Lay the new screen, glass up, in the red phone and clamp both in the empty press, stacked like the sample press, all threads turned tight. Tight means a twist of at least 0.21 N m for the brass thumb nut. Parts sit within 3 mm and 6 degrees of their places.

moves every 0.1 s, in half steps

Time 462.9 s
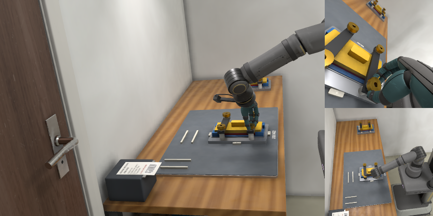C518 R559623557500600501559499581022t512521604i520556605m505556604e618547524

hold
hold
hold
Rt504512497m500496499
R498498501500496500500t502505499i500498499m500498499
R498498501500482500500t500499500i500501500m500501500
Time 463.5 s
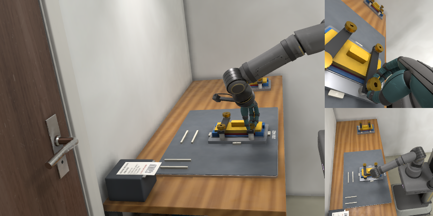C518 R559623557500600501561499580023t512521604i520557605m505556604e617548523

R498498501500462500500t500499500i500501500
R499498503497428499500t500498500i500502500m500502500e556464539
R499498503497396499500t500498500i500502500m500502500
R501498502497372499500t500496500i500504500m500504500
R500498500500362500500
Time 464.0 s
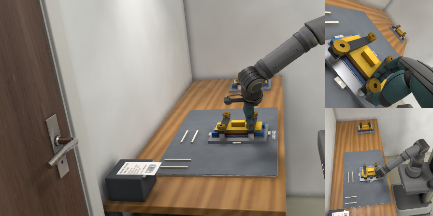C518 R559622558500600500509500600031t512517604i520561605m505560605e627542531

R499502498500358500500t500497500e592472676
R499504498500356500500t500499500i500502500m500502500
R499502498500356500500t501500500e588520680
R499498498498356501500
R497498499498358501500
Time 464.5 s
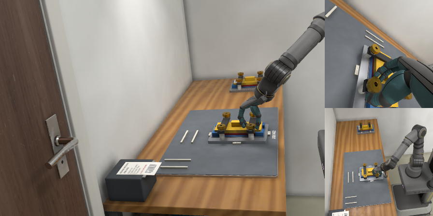C518 R559623558501600500424501565035t512515604i520563605m505562605e644540565

R498498501498358501500m500501501
R498498501499358503500
R499498503499358503500
R499500503501358502500
R498500501501358502500
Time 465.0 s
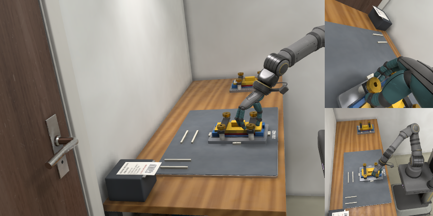C518 R559622558501600500403501478035t512515604i520563605m505563606e654561595

R498502501500356500500
R499502498498354501500
R499504498498354501500e396628547
R499502498498354501500
R500502500500356500500
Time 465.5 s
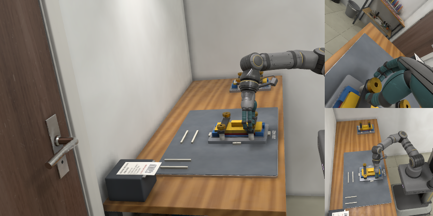C518 R559623558500600500462501408035t512515604i520563605m505563606e640589610

R500500500500356500500e369544484
R500500500500356500500
R500500500499358498500
R500500500499370498500e397474453
R500498500500390500500e424452454
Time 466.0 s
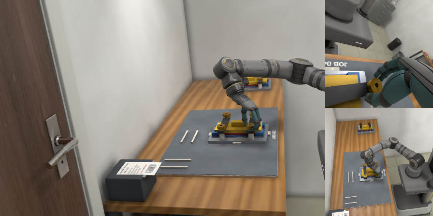C518 R559623558501600500551500414035t512515604i520563605m505563606e616594605

R498496501500426500500
Re478466479
R500498500500484500500
hold
hold
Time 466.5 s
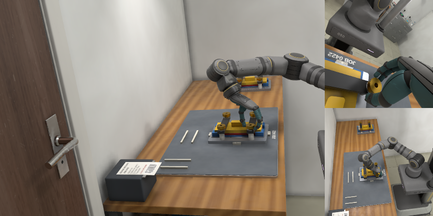C518 R559623557501600500571500429035t512515604i520563605m505563606e610588601

hold
Rt500502500i500497500m500497500
Rt500505500i500495500m500494500e504486498
hold
Rt500504500i500495500m500494500
R498500501t500504500i500495500m500494500
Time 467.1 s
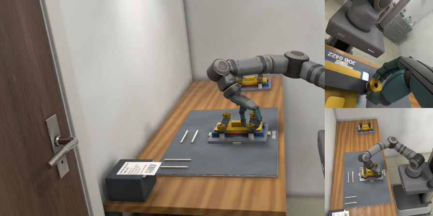C518 R559623557500600500571500429025t513519604i520557605m505557606e610586600

R498500501500504500500t500499500i500495500m500499499
R498500501500514500500t500499500i500499500m500498499
R499500503500532500500t501508499i499497499m500495498
R499500503500568500500t501516496i499493498m500491497
R499500503500606500500t502521494i499490497m499488496e589484536
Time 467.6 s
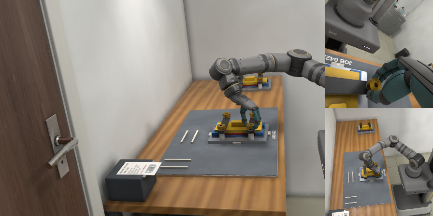C518 R559623557500600500555500417022t513521604i520556605m506556605e613585602

R501500502500632500500
R500498500500646500500i498489496m499487495
R500498500500650500500i498489497e642448511
R498498501500652500500
R499498503499652503500t502519494i498490497
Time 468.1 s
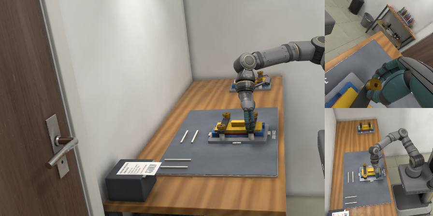C518 R559623557501600501473501404021t512521604i520555605m505555605e637578606

R499498503499652503500
R501496502499652503500
R499496503499652503500
R501496502499650503500
R500500500499646503500
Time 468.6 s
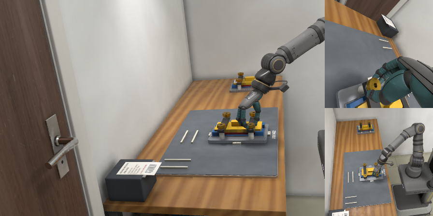C518 R559621558500600501402500481021t513521604i520555605m505555605e656550583

R501508497498638501500e484416309
R501512497497632499500e463456379
R500508500497632499500e445478437
R501502502501638502500e427486457
R499500503503646503500
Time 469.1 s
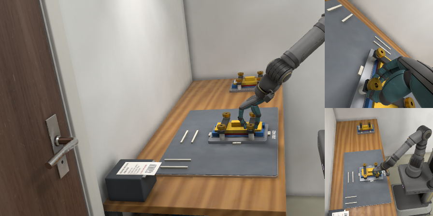C518 R559623557502600499424502564021t512521604i520555605m505555605e649539557

R501500502503650503500
R501500502503652501500e393504382
R503500501503652501500
R502498499503644501500t503520494m500490496
R501496497503632501500
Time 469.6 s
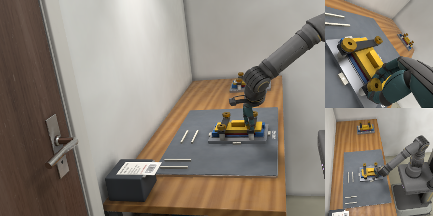C518 R559623558500600500502500600021t510521604i520554605m505554605e630540536

R501498497502612499500e420548408
R501498497500592500500t506521494i499492498
R501500497500568500500
Rt509520494m499488495
hold
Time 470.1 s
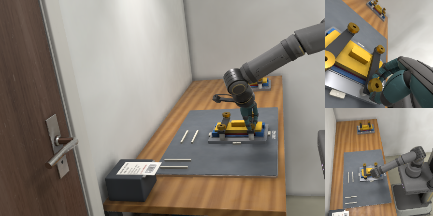C518 R558623558500600501558499581020t507522604i521554605m506556605e617547524

Rt512519494i497491497m499487495
hold
hold
Rt506510498i499495499m499493498
Rt499500500i501500500m499500500
Rt500499500i500501500m500501500
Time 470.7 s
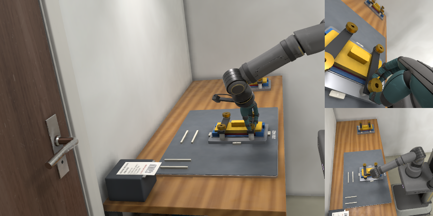C518 R558623558500600501560499580022t506521604i522555605m505557606e617548523

R502498499497498499500t500499500i500502500m500502500
R500498500497482499500t501498500i499502500m500502500
R500498500500464500500t500497500i500502500m500502500
R500498500500440500500t502494500i499507499m500505499e545472529
R501498502500424500500t504496501i499507500
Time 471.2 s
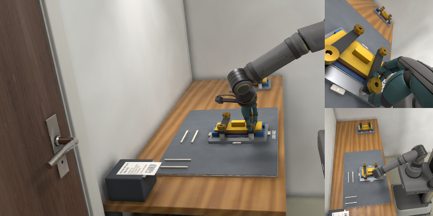C518 R559623557500600500544499590032t507517604i521561605m505562605e620546524

R501498502500412500500t505498501i499505500m500503500
R499500503500406500500i499501500
R498500501500404500500
R500502500499410498500t501500500
R499502498499434498500t501500500
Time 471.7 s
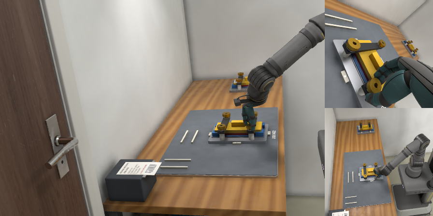C518 R559623558500600501485500599035t512516605i520563605m505564606e633539539

R499502498500462500500
hold
hold
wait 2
Rt500503500i500498500m500497500
Rt500505500i500496500m500494500
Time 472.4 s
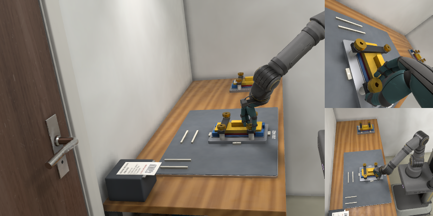C518 R559623557500600501474499596035t512516605i520563605m505563606e635538546

R502500504t500505500i500496500
Rt500505500i500496500m500494500
Rt500504500i500496500m500497500
Rt500499500i500496501m500500499
Ri500496500
Rt500508498i499498499m500495498
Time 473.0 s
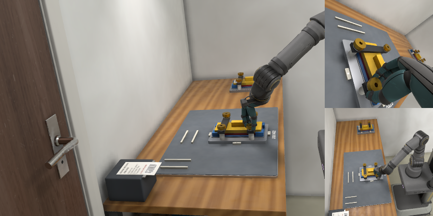C518 R559623558500600501474499597025t513519605i520557606m505558605e635538546

Rt502520494i499494497m500490497
Rt502520494i499493497m500490497
Rt502521494i499491498m499490497
R499498503t502522493i499490498m499489496
hold
Rt502523492i498490497m500489496
hold
R499500503498502501500t502524492
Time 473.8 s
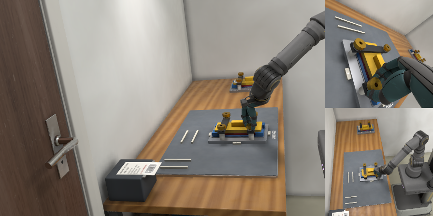C518 R559623557500600501474499597021t513522604i520556605m505555605e635538546

R499500503498508501500t502525491m500488495
R499500503500520500500i499489497
R501498502500532500500t502526490
R499498503500542500500t503529488i498488496m499486494e474508444
R501500502500546500500t504530488i497488496
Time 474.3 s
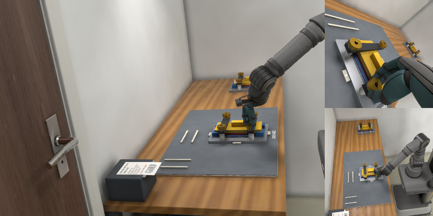C518 R559623557500600500490500599020t510522604i521555605m505556605e633539541

R501500502500548500500
R501500502499548498500t507530488
R503498503499548498500
R503498501500550500500e465518458
R503498501500550500500t511529488i498488496m500485493
